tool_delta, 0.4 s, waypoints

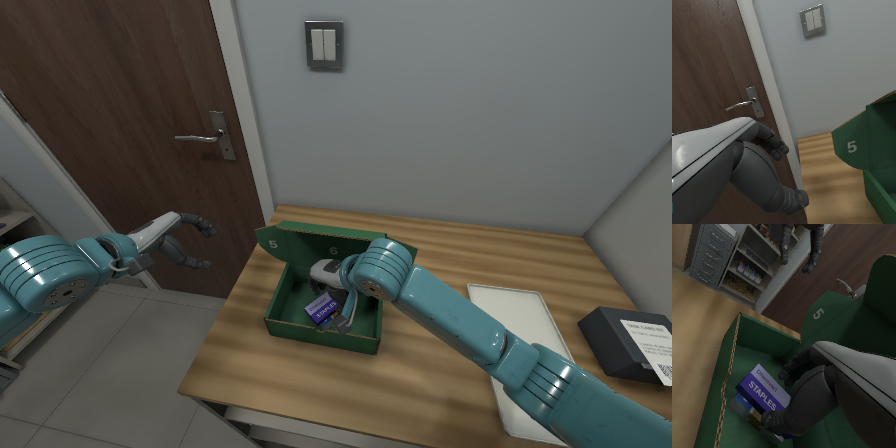R -17 486 299, 0 100 4, -70 -3 71, 49, tips 15 14 124, 21 78 125, 4 78 126. L -258 375 344, 44 84 31, 15 27 -95, 57, tips 15 -11 124, 21 -83 126, 4 -83 125. Base. Head -2 42. Camera 549, 0 67 74, 100 0 0

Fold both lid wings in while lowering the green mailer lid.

R495466449483492505511t500496500i500505500m500506500 L512470494499520476501t500500501i500499500m500500500 B500500500
